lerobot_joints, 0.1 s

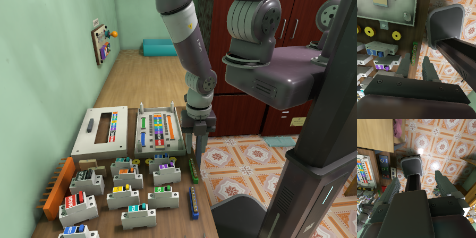R joints -8 10 7 115 0 48 8, 387 -144 371, 0 0 -100, 0 -100 0, 94. L joints 94 28 55 122 -1 -24 65, 51 341 92, 1 -1 -100, -38 -92 1, 34. Torso joints 827. Base. Camera -372 630 502, 75 -40 -52, -46 -89 2
{"right_j1.pos": -7.6, "right_j2.pos": 9.8, "right_j3.pos": 6.7, "right_j4.pos": 115.4, "right_j5.pos": 0.1, "right_j6.pos": 48.2, "right_j7.pos": 7.6, "right_grip.pos": 100, "left_j1.pos": 94.1, "left_j2.pos": 28.1, "left_j3.pos": 54.8, "left_j4.pos": 122.2, "left_j5.pos": -1.2, "left_j6.pos": -24.4, "left_j7.pos": 64.5, "left_grip.pos": 36, "t1.pos": 827.0, "forward.pos": 0.0, "left.pos": 0.0, "turn_left.pos": 0.0}

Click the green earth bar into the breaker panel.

{"right_j1.pos": -7.7, "right_j2.pos": 9.8, "right_j3.pos": 6.7, "right_j4.pos": 115.4, "right_j5.pos": 0.0, "right_j6.pos": 48.1, "right_j7.pos": 7.7, "right_grip.pos": 100, "left_j1.pos": 97.0, "left_j2.pos": 30.0, "left_j3.pos": 55.2, "left_j4.pos": 120.1, "left_j5.pos": 0.1, "left_j6.pos": -24.7, "left_j7.pos": 63.0, "left_grip.pos": 36, "t1.pos": 827.0, "forward.pos": 0.0, "left.pos": 0.0, "turn_left.pos": 0.0}
